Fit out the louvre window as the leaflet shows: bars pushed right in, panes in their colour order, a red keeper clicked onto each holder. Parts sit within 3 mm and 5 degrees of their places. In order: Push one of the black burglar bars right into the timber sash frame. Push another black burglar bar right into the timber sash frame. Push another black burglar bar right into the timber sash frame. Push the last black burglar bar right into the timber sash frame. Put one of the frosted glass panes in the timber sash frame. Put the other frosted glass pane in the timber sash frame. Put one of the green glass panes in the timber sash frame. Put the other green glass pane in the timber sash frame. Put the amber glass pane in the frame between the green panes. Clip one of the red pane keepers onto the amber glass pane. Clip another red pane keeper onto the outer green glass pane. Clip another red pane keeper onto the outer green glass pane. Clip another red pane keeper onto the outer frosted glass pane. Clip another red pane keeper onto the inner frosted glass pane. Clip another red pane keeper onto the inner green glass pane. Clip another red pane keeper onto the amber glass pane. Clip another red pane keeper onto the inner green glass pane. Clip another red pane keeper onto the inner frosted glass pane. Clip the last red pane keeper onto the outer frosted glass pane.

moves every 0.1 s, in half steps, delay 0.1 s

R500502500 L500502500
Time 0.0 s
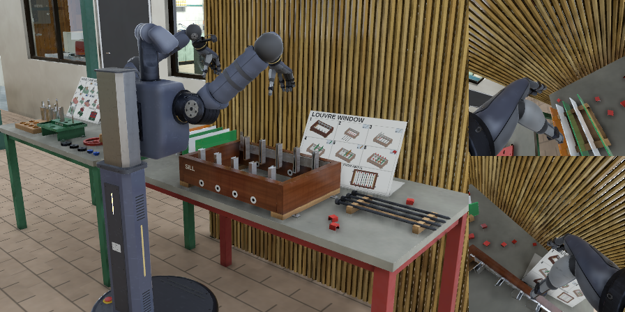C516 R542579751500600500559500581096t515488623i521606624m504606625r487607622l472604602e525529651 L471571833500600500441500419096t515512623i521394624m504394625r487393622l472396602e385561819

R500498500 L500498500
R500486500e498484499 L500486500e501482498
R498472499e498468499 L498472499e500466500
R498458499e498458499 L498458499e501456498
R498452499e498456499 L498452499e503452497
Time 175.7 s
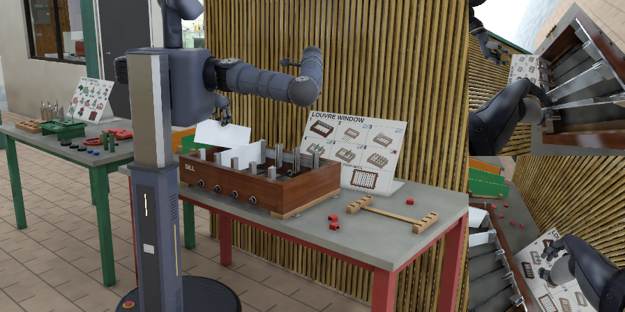C516 R568588722500600500516500599020t516529624i524564626m506565625r490540566l479539559e550561623 L485609736516595525411504545001t514462624i523449624m510444626r490457556l478458551e425550810

L498522504497500503500
L501524507497498503500
L501516507
hold
hold
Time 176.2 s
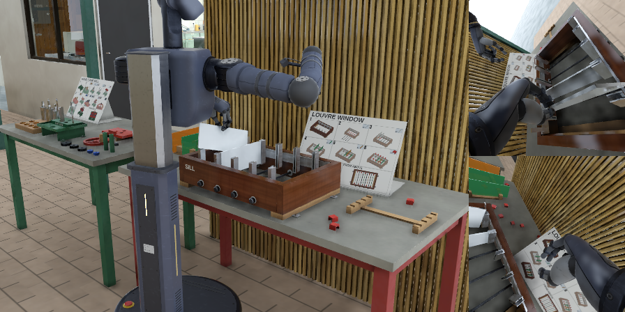C516 R568588722500600500516500599020t516529624i524564626m506565625r490540566l479539559e550561623 L485614737515596523411503545001t517463625i523448625m510445625r490457556l478458551e424554810

Li499502499m496512493
hold
hold
hold
L502500501i500501500m497512494
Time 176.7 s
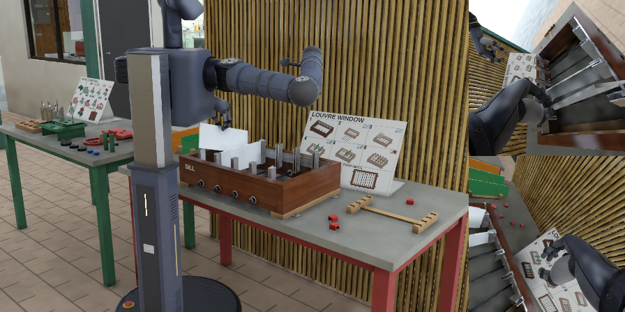C516 R568588722500600500516500599020t516529624i524564626m506565625r490540566l479539559e550561623 L485614737515596523411503545001t517463625i523448624m508445625r490457556l478458551e424554810

L503500503 B499500500
L502500505 B497500500
L502500510 B495500500
L505500513 B493500500
L508500517 B491500500
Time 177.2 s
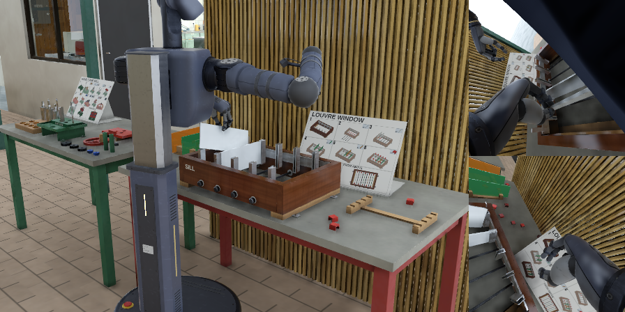C516 R567588721500600500516500599020t516529624i524564626m506565625r490540566l479539559e550561622 L485614737515596523411503545001t517463625i523447625m507445625r490457556l478458551e423554810

L509502519499498502500e487484505 B489500500
L510502522e488482503 B487500500
L511500525t504484494m498511494e486486502 B486500500
L511500525e481486507 B485500500
L512500527e482488505 B485500500
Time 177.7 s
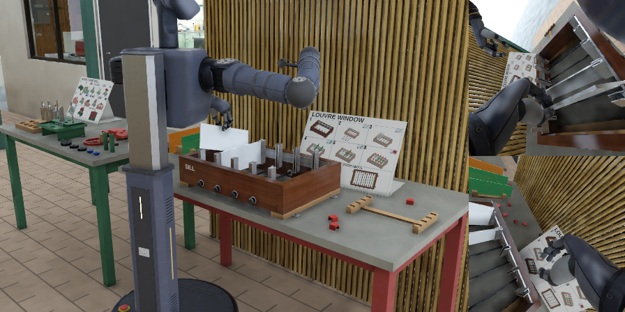C516 R565588715500600500516500599020t516529624i524564626m506565625r490540566l479539559e547561616 L485614737514596523410503544002t516463625i523447625m507445625r490457556l478458551e416552805

L513500528e485484504 B484500500
L513500528 B484500500
L512500527 B484500500
L512500527 B485500500
L512500527 B486500500
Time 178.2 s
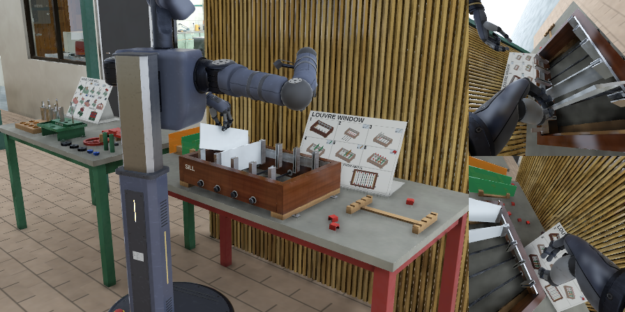C516 R561588707500600500516500599020t516529624i524564626m506565625r490540566l479539559e543560608 L485614737514596523410503544002t516463625i523447625m505444625r490457556l478458551e408550799

L511500525 B487500500
L510500522 B488500500
L509500519 B489500500
L506500516 B491500500
L504500511t504484494i500501500 B493500500
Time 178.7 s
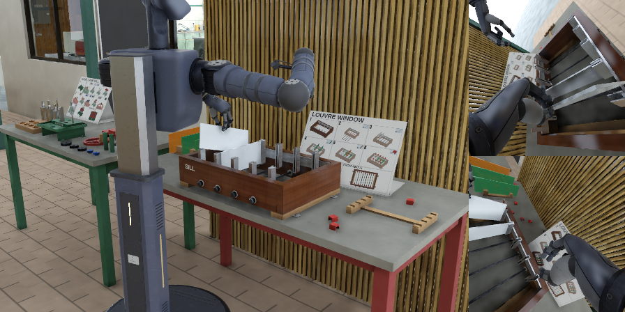C516 R558588701500600500516500599020t516529624i524564626m506565625r490540566l479539559e540560602 L485614737514596522410503544002t516463625i523447625m505444626r490457556l478458551e402548793

L503500508 B495500500
L502500505
L501500503
hold
hold
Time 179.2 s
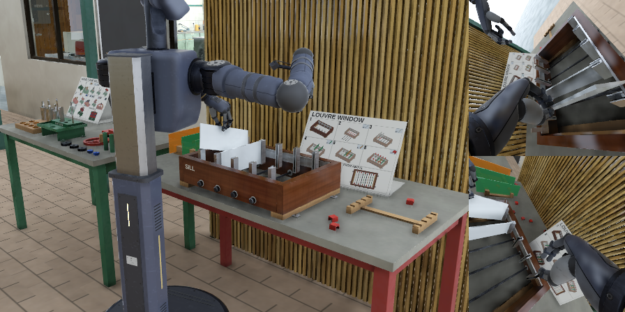C516 R557588699500600500516500599020t516529624i524564626m506565625r490540566l479539559e539560600 L485614737514596522410503544002t516463625i524447625m505444626r490457556l478458551e401548791

hold
L498482499t503484495
L498462499
L498454499
L499456497
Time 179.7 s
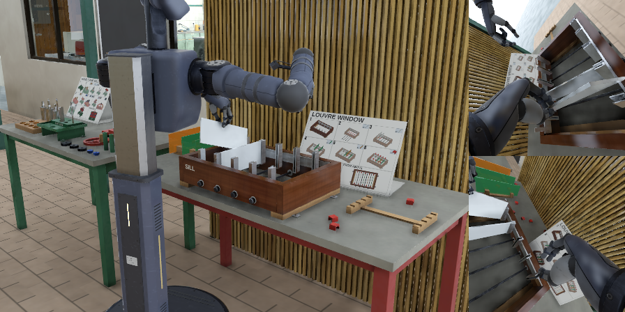C516 R557588700500600500516500599020t516529624i524564626m506565625r490540566l479539559e539560600 L485608737514596522410503544001t515462625i524447625m505445625r490457556l478458551e400545791

L501456498
L500456500
L500456500t499487495i498507497
L499456497t496488495i498511496m501505498e490458493
L499456497e491458491
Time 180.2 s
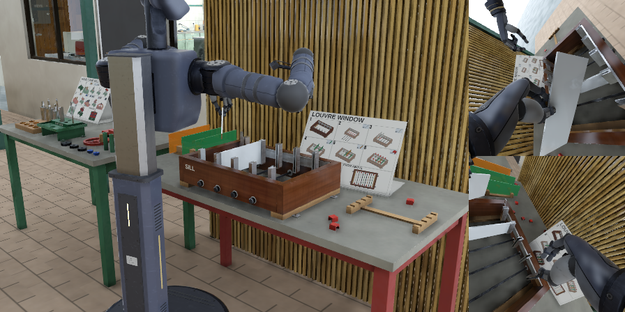C516 R557588700500600500516500599020t516529624i524564626m506565625r490540566l479539559e539560600 L485597737514596523410503544000t520461625i524443626m505450623r490457556l478458551e399536790

L497458501t494486495i498508497m500504498e486462491
L490460508502500501500
L481466518503502503500t495485494i499505498
L468478527505502504500
L457490535506502507500
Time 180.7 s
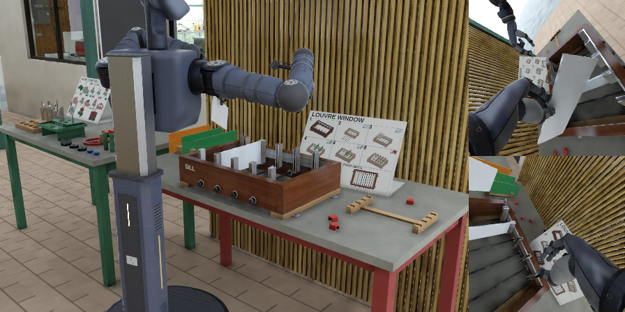C516 R557588699500600500516500599020t516529624i524564626m506565625r490540566l479539559e539561600 L482586739513596524411501545000t518461625i524444626m505449624r490457556l478458551e394528788

L454496538506502507500t494486495i498507498
L454498538506500507500
L454500538506500507500e444494498
L454500538507502508500e444494496
L454498538507502508500e445498495
